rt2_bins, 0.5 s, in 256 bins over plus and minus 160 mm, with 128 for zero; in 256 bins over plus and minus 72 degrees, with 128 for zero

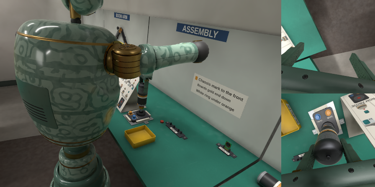R 386 -140 201, 0 0 -100, 62 79 0, 57. L 401 400 180, 0 1 -100, -42 91 1, 110. Base. Camera -451 -568 623, 80 42 -44, 50 -86 8

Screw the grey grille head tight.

0 128 128 128 128 128 137 97 128 128 128 128 128 128 0 128 128 128
